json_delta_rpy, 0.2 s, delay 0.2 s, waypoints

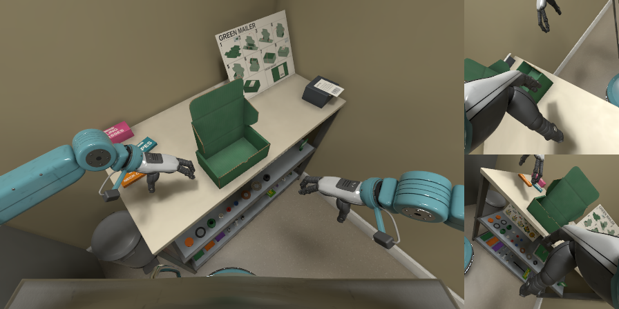R 318 -240 114, 0 0 -100, 71 71 0, 96, tips 15 -12 123, 21 104 125, 4 106 125. L 383 174 115, 0 0 -100, -42 91 0, 96, tips 15 12 123, 22 -106 124, 4 -106 125. Base. Head 0 54. Camera 118 1 623, 58 0 -81, 0 -100 0

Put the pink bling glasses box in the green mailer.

{"right": {"position": {"x": -0.9, "y": -0.3, "z": -0.9}, "rotation": {"roll": 0.0, "pitch": 0.1, "yaw": 0.0}, "thumb": {"thumb_x": 0.0, "thumb_y": -0.1, "thumb_z": 0.0}, "index": {"index_x": 0.2, "index_y": 1.8, "index_z": -0.7}, "middle": {"middle_x": 0.0, "middle_y": -0.4, "middle_z": -0.7}}, "left": {"position": {"x": -0.5, "y": -1.0, "z": 0.6}, "thumb": {"thumb_x": 0.1, "thumb_y": 0.1, "thumb_z": 0.0}, "index": {"index_x": 0.1, "index_y": -0.1, "index_z": 0.0}, "middle": {"middle_x": -0.1, "middle_y": 0.5, "middle_z": 0.1}}, "base": {"forward": -2.9, "left": 10.3, "turn_left": -1.4}}
